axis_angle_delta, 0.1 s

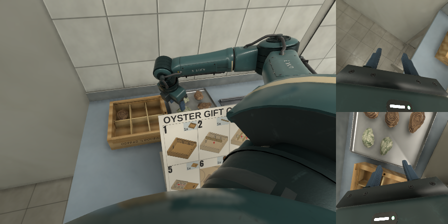R 428 -412 122, 0 -34 -94, -100 1 0, 56. L 483 218 204, 57 -10 -82, -16 -99 1, 56. Base. Head -42 46. Camera 89 -54 577, 52 -47 -72, -67 -74 0

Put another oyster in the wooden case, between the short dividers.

right position: -4.4 -5.2 -1.4; rotation: -0.02 0.02 -1.00 16.5
left position: 0.0 0.0 0.0
base: 0.0 0.0 0.0
